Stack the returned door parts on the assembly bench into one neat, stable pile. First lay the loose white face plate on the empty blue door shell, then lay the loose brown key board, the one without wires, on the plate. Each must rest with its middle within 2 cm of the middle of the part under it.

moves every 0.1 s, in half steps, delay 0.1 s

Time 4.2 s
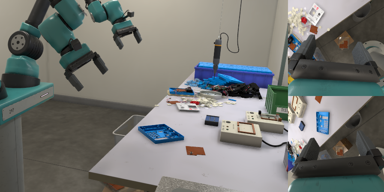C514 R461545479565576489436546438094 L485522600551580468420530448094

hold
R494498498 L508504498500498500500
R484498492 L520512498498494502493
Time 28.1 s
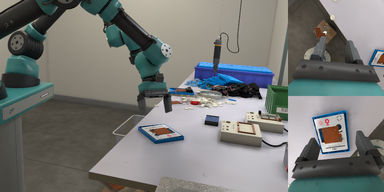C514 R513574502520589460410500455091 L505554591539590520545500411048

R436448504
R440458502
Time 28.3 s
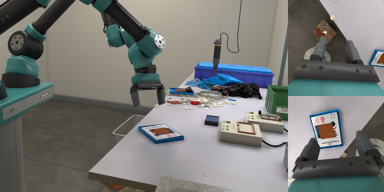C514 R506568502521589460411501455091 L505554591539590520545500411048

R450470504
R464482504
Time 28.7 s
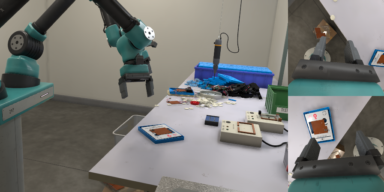C514 R497562503521589460410500455091 L505554591539590520545500411048

R498500500
hold
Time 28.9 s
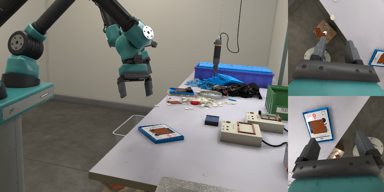C514 R496562503520589460410500455091 L505554591539590520545500411048

hold
hold
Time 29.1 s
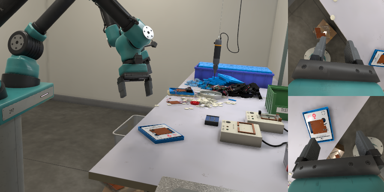C514 R496562503520589460410500455091 L505554591539590520545500411048

hold
hold
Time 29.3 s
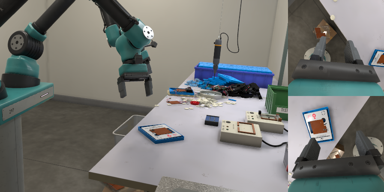C514 R496562503520589460410500456091 L505554591539590520545500411048

hold
hold
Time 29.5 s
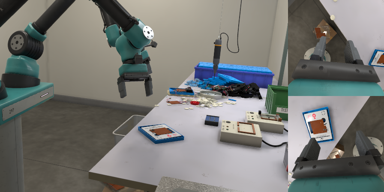C514 R496562503520589460410500456091 L505554591539590520545500411048

done
